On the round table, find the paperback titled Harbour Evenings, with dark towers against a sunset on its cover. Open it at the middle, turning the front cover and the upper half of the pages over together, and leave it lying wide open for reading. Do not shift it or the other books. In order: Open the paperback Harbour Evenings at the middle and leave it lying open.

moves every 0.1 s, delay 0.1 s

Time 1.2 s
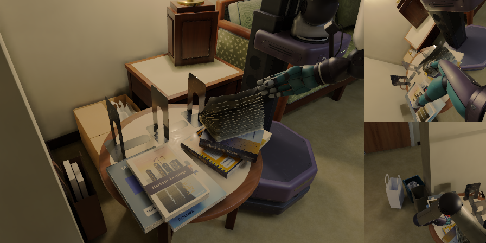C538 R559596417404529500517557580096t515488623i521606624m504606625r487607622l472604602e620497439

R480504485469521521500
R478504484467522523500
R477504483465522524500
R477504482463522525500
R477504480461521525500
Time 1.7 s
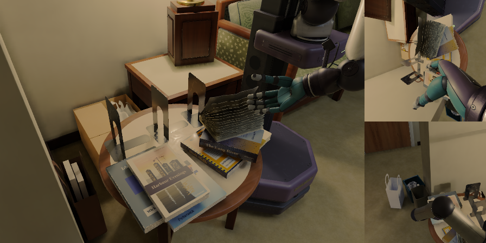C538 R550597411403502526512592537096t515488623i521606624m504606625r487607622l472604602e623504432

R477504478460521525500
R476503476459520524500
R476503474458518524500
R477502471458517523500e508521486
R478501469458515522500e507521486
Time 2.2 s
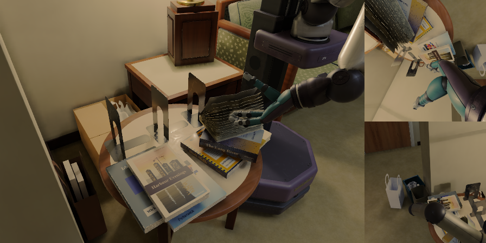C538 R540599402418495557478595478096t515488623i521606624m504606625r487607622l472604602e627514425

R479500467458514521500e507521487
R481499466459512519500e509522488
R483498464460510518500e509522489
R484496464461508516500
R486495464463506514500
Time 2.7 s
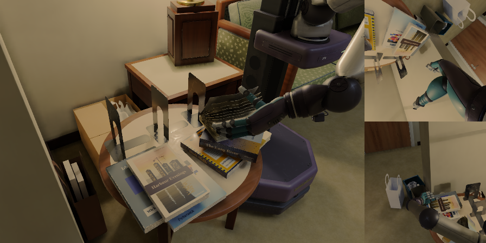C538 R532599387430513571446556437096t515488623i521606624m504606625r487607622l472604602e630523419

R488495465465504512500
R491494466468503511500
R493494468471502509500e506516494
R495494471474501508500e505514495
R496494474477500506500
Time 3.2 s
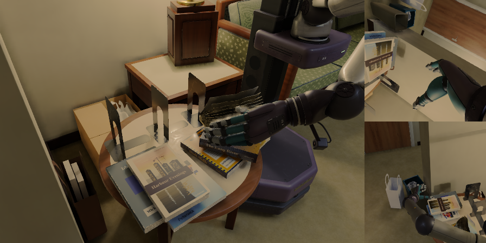C538 R528598371431536563436510424096t515488623i521606624m504606625r487607622l472604602e633531416

R498494478480500505500
R499495482484500503500
R499496486488500502500
R499497491492500502500
R500498496
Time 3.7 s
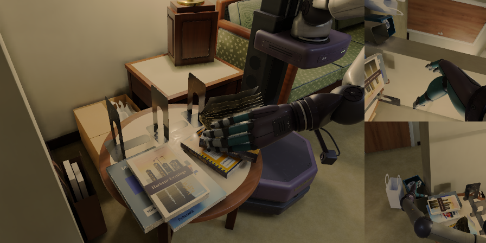C538 R527597361429547552436487424096t515488623i521606624m504606625r487607622l472604602e634534415

hold
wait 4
R500499502
R500498502
R500498502
hold
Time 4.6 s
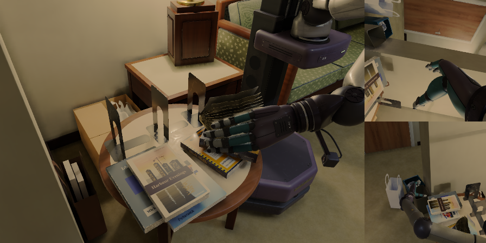C538 R527596361428547551436485425096t515488623i521606624m504606625r487607622l472604602e635535415

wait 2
R500502501
R500507501e499507500
R500514501e499514500
R500520502e500520501
R500525502e500525500
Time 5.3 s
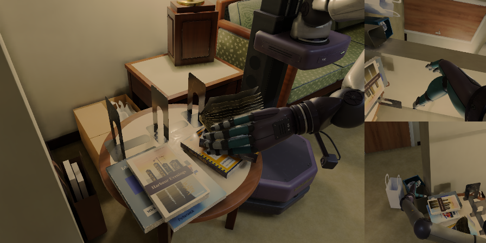C538 R527600361428547551436485425096t515488623i521606624m504606625r487607622l472604602e635539415

R500530501e501529499
R500528501e501527499
R500523501e500524500
R500523501e500524500
R500523501e500524500
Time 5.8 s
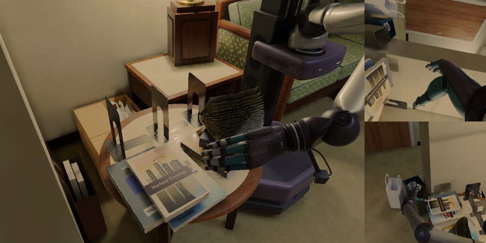C538 R527612361428547551436485425096t515488623i521606624m504606625r487607622l472604602e635550415

R500523501e500524500
R500521501e500523501
R500525501e501526500
R500523501e501524500
R500521501e501522500
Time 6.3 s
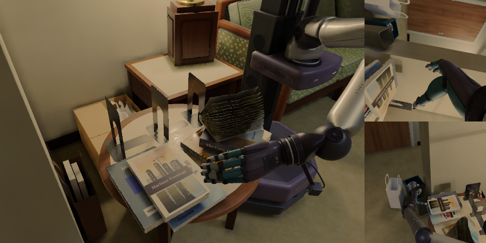C538 R527622361428547551436485425096t515488623i521606624m504606625r487607622l472604602e635561415

R500519501e500520501
R501522501e500523501
R500524501e500525500
R500523501e500524500
R500522501e500523500
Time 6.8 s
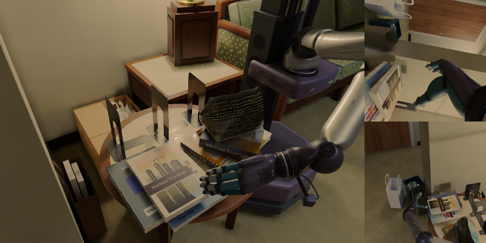C538 R527632361428547551436485425096t515488623i521606624m504606625r487607622l472604602e635571415

R500522501e500523500
R500522501e500523500
R500522501e500523500
R500522501e500523500
R500521501e501523500
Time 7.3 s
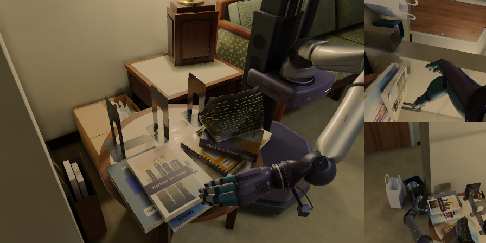C538 R527643361428547551436485425096t515488623i521606624m504606625r487607622l472604602e635581415

R500520501e501521501
R501516500e500519502
R500510500e500514502
R500504501
hold
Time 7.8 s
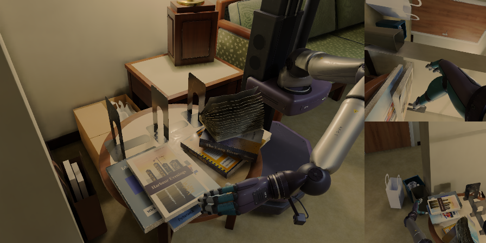C538 R527650361428547551436485425096t515488623i521606624m504606625r487607622l472604602e635588415

hold
hold
R498511507499497501500
R495522514498494502500
R493531520498493503500
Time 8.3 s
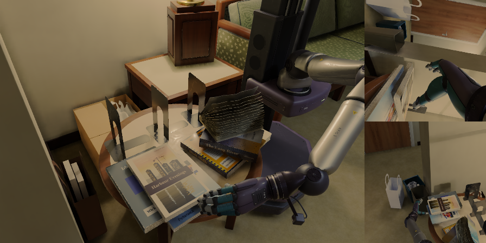C538 R526653363427547549438483423096t515488623i521606624m504606625r487607622l472604602e637590415

R493530520497493503500
R492524516498494503500
R492516511498496502500
R494508505
R496503503
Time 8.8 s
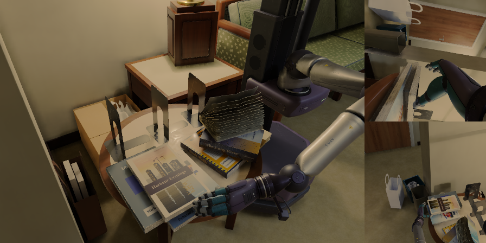C538 R522663368421546541445479419096t515488623i521606624m504606625r487607622l472604602e643602414

R498500501500499500500
hold
hold
hold
R495500499
R491500498500501501500
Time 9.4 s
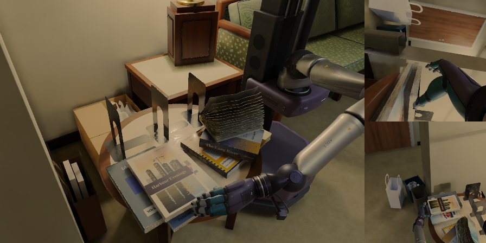C538 R521663368421546541446479419096t515488623i521606624m504606625r487607622l472604602e643603413

R490498497
R493495497
R496493498
R497492499
R497492499
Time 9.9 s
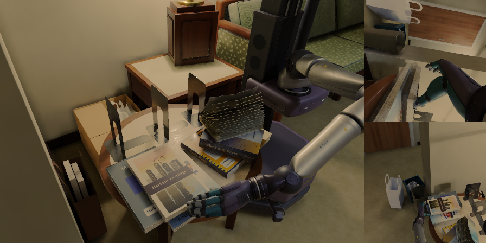C538 R518662367421545542445479419096t515488623i521606624m504606625r487607622l472604602e640602413

R495491499
R493490498
R489486497
R482478493t500503501
R474470489
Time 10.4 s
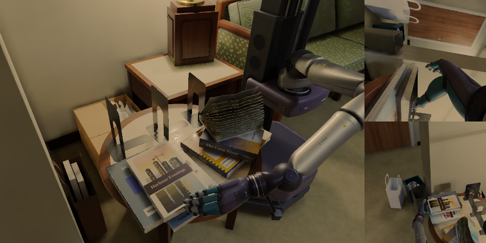C538 R516657366421545542445479419096t515486622i521606624m504606625r487607622l472604602e636598413

R467466482
R462467478
R458473474499499500500t500499500
R456481472499498501500
R457489471499496501500
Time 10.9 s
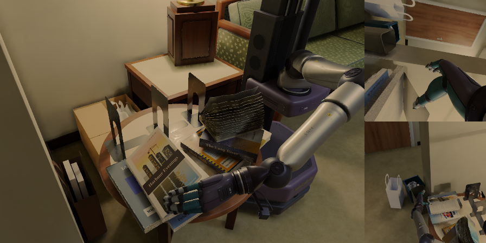C538 R500645357421545541445479419096t515488623i521606624m504606625r487607622l472604602e616593412

R458496471499495502500
R461502473498495502500
R465507476498495503500
R477506484498496502500
R489503492
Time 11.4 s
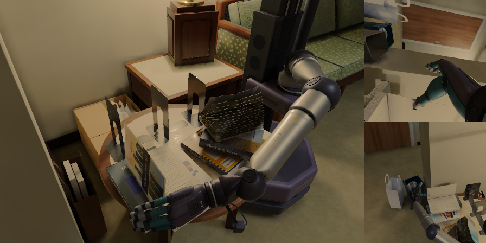C538 R483644344417543536451476416096t515487623i521606624m504606625r487607622l472604602e595605414

hold
hold
hold
hold
hold
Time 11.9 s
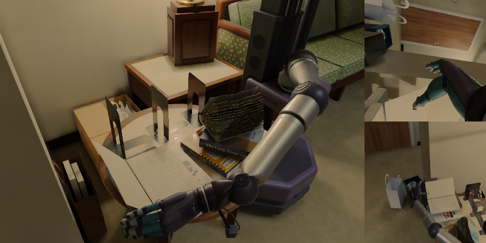C538 R481645343417543534452475416096t515487623i521606624m504606625r487607622l472604602e594605414

R500499501
hold
hold
Rt499496498i501509496m500510498r499509497l498505497
Rt498487494m500518494r498518492l496506496
Rt498483492i502509496m500517495r498518492l496506496
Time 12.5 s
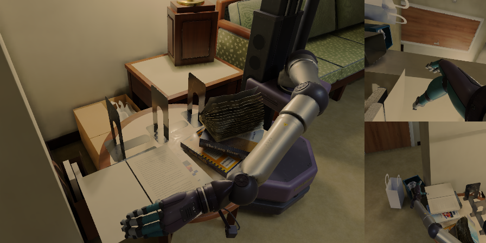C538 R481645343417543534452475416096t515485622i521609623m504612624r487612620l471607601e594605414

Rt499487493i501508496m500512496r498513493l497506496
Ri501508496m500507498l498506495
Ri501508495m500507498
Ri501508495
Rm500503499
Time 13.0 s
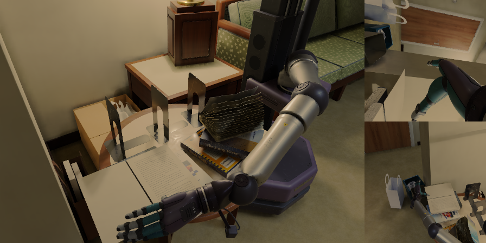C538 R481645343417543534452475416096t514469614i523620618m504631618r485629612l467613596e594605414

hold
hold
R505504506498505496500i500503498
R510509511496511492500
R514513515494515489500i500503498
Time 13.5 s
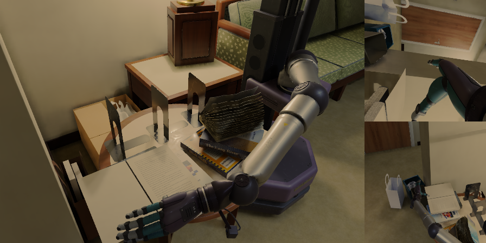C538 R483647344420547538447475419096t513469614i523623616m504633618r485629611l467614596e594605414

R516515517494516488500
R516515518494516488500
R516515517494516488500
R515515517493516488500
R515515517493516488500
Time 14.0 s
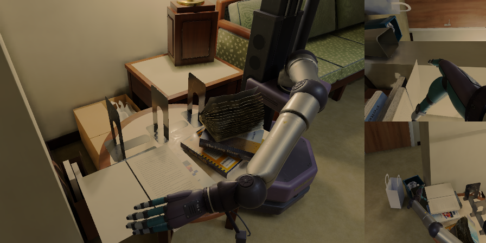C538 R491655353443565550424481439096t513469614i523624615m504633618r485629611l467614595e592604415

R514515518493517488500
R515514518494517488500
R514515518494516488500
R514515517494515488500
R509515513495510492500
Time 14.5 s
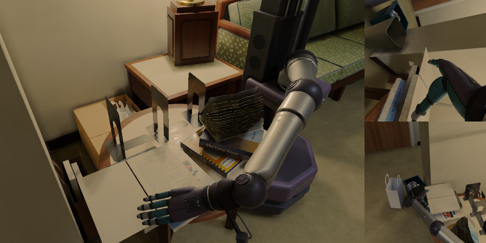C538 R497662359466577554410490458096t513469614i523624615m504633618r485629611l467614595e589603416

R504514509497505497500
R501512505500501498500
R500509503502499497500
R499506502502499496500
R499506501503500495500i502505496
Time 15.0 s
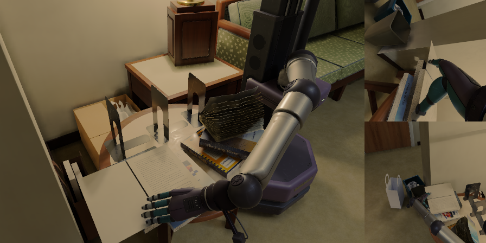C538 R498666361472579554408494461096t513469614i521625614m504633618r485629611l467614595e588604416

R499506502503500495500i505506495
R499506502503500495500i508506495
R500504502502500496500i512506495
Ri513506495
Ri514505495
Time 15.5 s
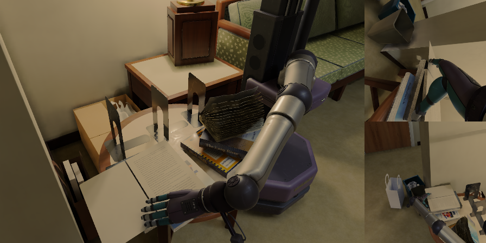C538 R498667361476579556408499462096t513469614i526631610m504633618r485629611l467614595e584609417

R501502502i510501498
Ri507499500
R501502501
hold
hold
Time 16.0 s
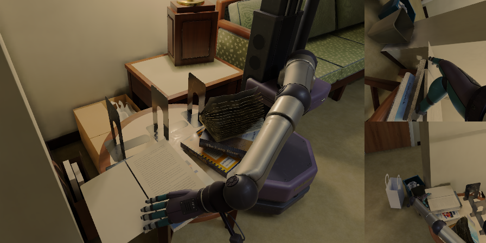C538 R498668361476579556408499462096t513469614i530633608m504633618r485629611l467614595e584609417

R501503502503499498500
R500503503505498498500
R500504504508496499500
R500503505510495501500
R500502505511495502500
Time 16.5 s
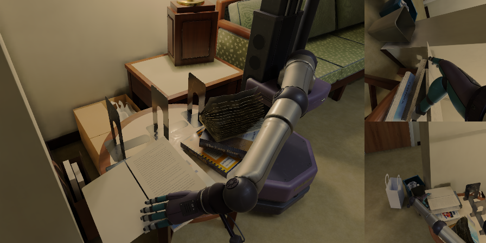C538 R497668362474575561409501459096t513469614i531634607m504633618r485629611l467614595e583612418

R500502504511495503500
R500503504508496502500
hold
hold
hold
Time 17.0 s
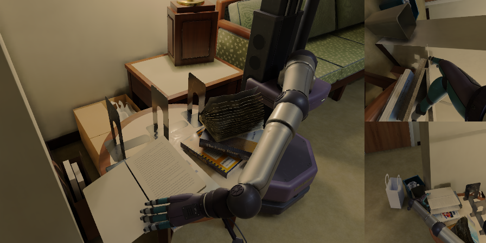C538 R497668363467568566411501455096t513469614i531634607m504633618r485629611l467614595e584614417

hold
R500502503506498501500
R500502504510496504500
R500502505513494507500
R500502505514493509500
R499502505515494510500
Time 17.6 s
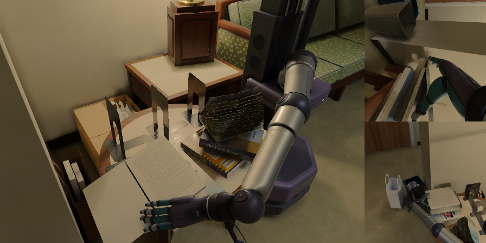C538 R496667364458557571413499450096t513469614i531634607m504633618r485629611l467614595e587616416

R499502505514495510500i505499500
R500498504510496511500
R501495503506497512500i505499500
R502494501505496512500i506500499
R504496499507495512500t498500500i506501498
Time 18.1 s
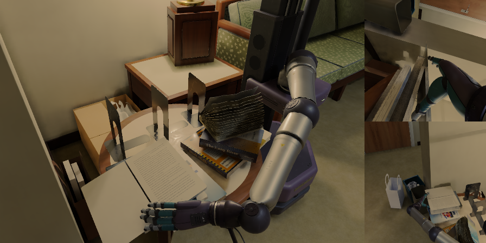C538 R496666365445539574418490444096t514469614i535633608m504633618r485629611l467614595e593619413

R504497496508493512500t491501500i506501498
R504497495509493512500t491502500i506501498
R504498495509492512500t490502499i504501498
R504497496509493511500t491501498
R503498498506495508500t497500499
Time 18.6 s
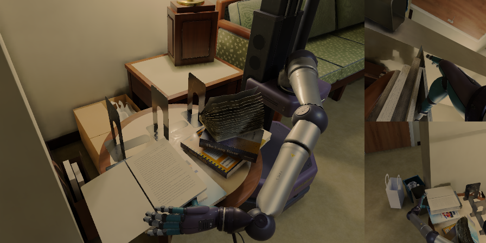C538 R497665362432518571426484434096t505472614i543632607m504633618r485629611l467614595e600624412

R502498499t503499501
Rt505499501
Rt500499500
Rt491499497
Rt489500497i494506496m500495502r501496503l501499501
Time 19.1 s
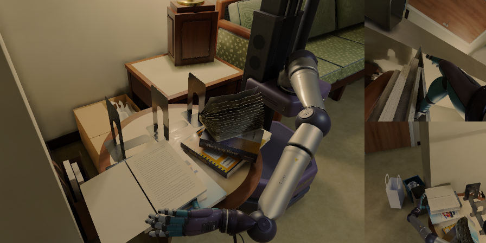C538 R497664362430514570428483432096t508473616i543632607m504633618r485629611l467614595e602625412

Rt492500497i485488511m500483508r503483509l505491507
R500498501t500498499i486490509m500482507r503483509
Rt506497500i487490508m500486505r502485506
Rt506497500i492488507m500491501r500492502
Rt498499499i495486507m500493500
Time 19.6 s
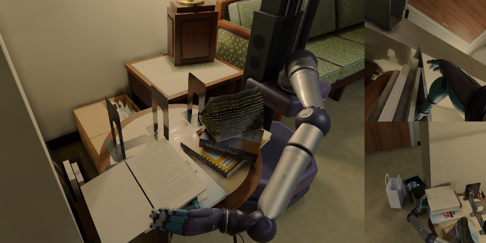C538 R497664362430514570428483432096t510470614i523618618m504612626r488608621l472605602e601625412

Rt492500498i498487506m500494500
Ri499493503m500497500
Rt497499498
Rt501498499
Rt503498500
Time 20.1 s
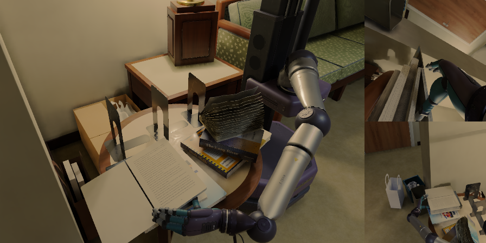C538 R497664362430514570428483432096t507469612i521606624m504606625r487607621l472605602e601625412

hold
Rt495501500
Rt490502498
Rt494508503i500497501m500496500r500496500l500497502
R501499501504501502500t509530511i500488501m500488500r500487500l501491505
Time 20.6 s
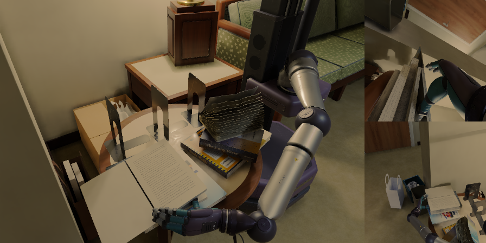C538 R497664362430514570428483432096t505474615i521604625m504604625r487604621l472603603e601625412

R501499501507503505500t511528511r500488500
R502499501508501508500i500489500m500489500r500488500l501491504
R504498500506496508500t501516501i500489500m500488500r500488500l500490503
R506497499504492508500t499513500i500488500m500488500r500488500l500490502
R506496499503491507500t498512500i500489500m500488500r500488500l500487501
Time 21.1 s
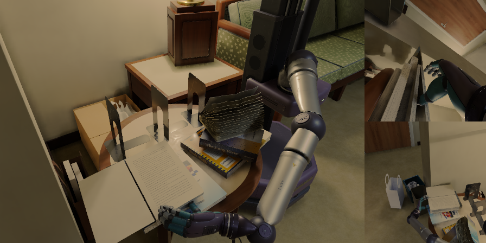C538 R498664362428501569432481429065t518505624i521584626m504585626r487585621l473588609e603630412

R506497499503491507500t497510500i500488500m500488500r500488500l500487500
R506498499503491506500t497511500i500489500m500488500r500489500l500489500
R506498499502493506500t497511500i500495500m500494500r500495500l500495500
R504498501t497511500m500496500r500497500l500497500
R503498502499499503500t497501499i500497499m500500499r500495500l500495500
